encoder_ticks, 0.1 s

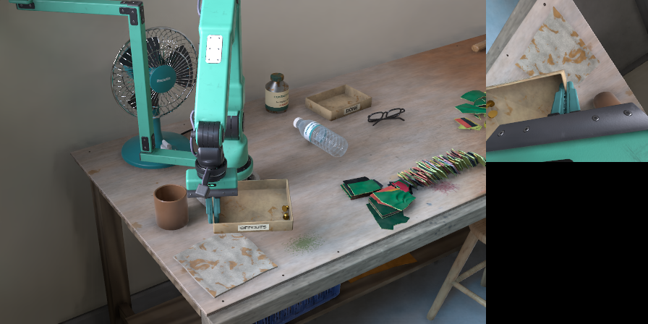R joints -8 0 135 47 -8, 276 38 878, -5 -1 -100, 27 -96 -1, 2. Camera 1542 406 1805, -84 -20 -51, -22 97 -1
1959,2051,3587,2588,1957,2

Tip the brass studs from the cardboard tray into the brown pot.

2070,2089,3525,2752,1887,0
